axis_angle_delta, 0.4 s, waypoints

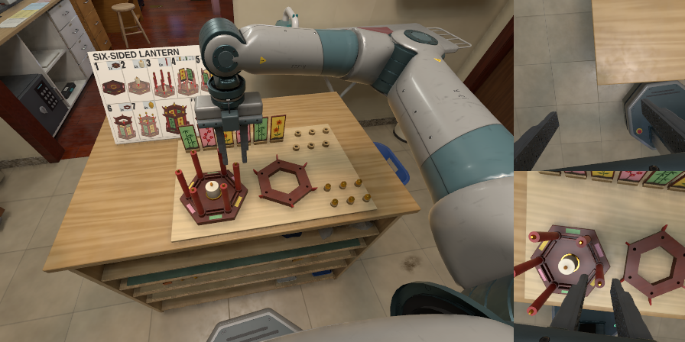R 514 -59 164, 0 0 -100, -11 -99 0, 36. L 409 443 229, 0 0 -100, 0 -100 0, 128. Base. Head -14 50. Camera 129 -17 577, 62 -16 -77, -25 -97 0

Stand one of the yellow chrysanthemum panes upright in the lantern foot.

right position: 3.9 0.0 2.5; rotation: 0.00 0.01 -1.00 19.7; gripper: 2.4
left position: 0.0 0.0 0.0; rotation: 0.73 -0.68 0.01 0.1
base: 0.0 0.0 0.0
